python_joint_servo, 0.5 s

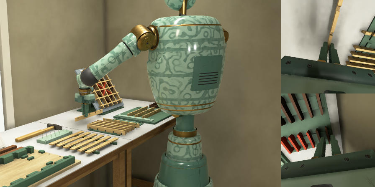R joints 31 25 -28 82 68 -118 32, 484 -292 46, 4 -8 -100, 47 -88 9, 16. L joints 30 49 -40 87 84 -99 -11, 433 381 42, 1 1 -100, -90 -44 -1, 6. Torso joints 414. Base. Camera -1448 1176 569, 83 -52 -20, -53 -85 0
right.servo_j([0.544, 0.444, -0.484, 1.431, 1.189, -2.057, 0.552])
right.gripper.move(0.016)
left.servo_j([0.520, 0.860, -0.691, 1.526, 1.465, -1.732, -0.192])
left.gripper.move(0.006)
torso.move(0.414)
base.move(0.000, 0.000, 0.000)

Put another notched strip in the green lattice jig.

right.servo_j([0.543, 0.445, -0.484, 1.433, 1.189, -2.057, 0.554])
left.servo_j([0.629, 0.737, -0.811, 1.674, 1.516, -1.935, 0.165])
left.gripper.move(0.000)
